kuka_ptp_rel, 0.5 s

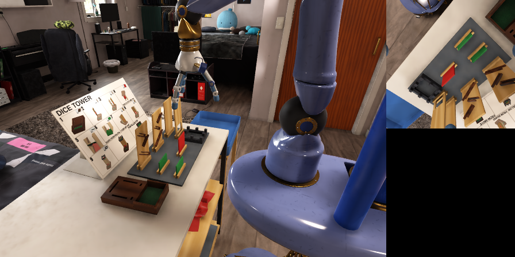R joints -8 -1 -18 115 -1 67 -23, 390 -65 319, -2 0 -100, 97 23 -2, 142, tips 0 -82 147, 71 41 147, -71 41 147. Torso joints 590. Base. Camera 146 595 594, 30 -82 -49, -94 -34 0

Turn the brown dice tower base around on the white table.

PTP_REL {A1 -5.72, A2 16.09, A3 3.10, A4 -3.17, A5 4.88, A6 -12.22, A7 35.18}
